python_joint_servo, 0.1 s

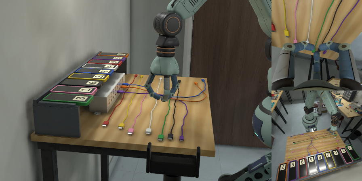R joints -28 18 107 -3 43 -136, 397 235 95, 3 7 -100, -97 24 -1, 15, tips 0 -15 132, 13 8 133, -14 8 132. Torso joints 198. Base. Camera 321 1302 474, 15 -94 -31, -99 -16 1
arm.servo_j([-0.496, 0.314, 1.859, -0.057, 0.755, -2.372])
arm.gripper.move(0.015)
arm.move_thumb(0.000, -0.015, 0.132)
arm.move_index(0.013, 0.008, 0.133)
arm.move_middle(-0.014, 0.008, 0.132)
torso.move(0.198)
base.move(0.000, 0.000, 0.000)

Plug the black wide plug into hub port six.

arm.servo_j([-0.581, 0.328, 1.839, -0.077, 0.788, -2.405])
arm.move_thumb(0.000, -0.016, 0.132)
